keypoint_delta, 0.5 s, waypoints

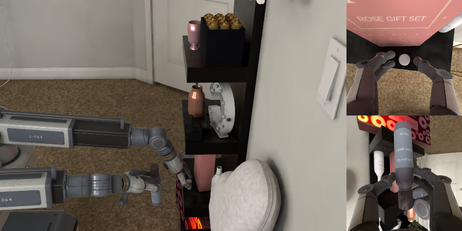R -65 834 970, 62 47 63, -72 1 70, 31, tips 0 -24 145, 12 25 146, -12 24 146. L 60 944 1094, 47 88 4, 9 0 -100, 39, tips 0 28 145, 12 -27 146, -12 -28 147. Camera 967, 0 50 86, 100 0 0

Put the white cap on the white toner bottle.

R500500500489499510510499489t500524490i500481494m500480493 L500500500499499511501499489t500494500i500506500m500507499
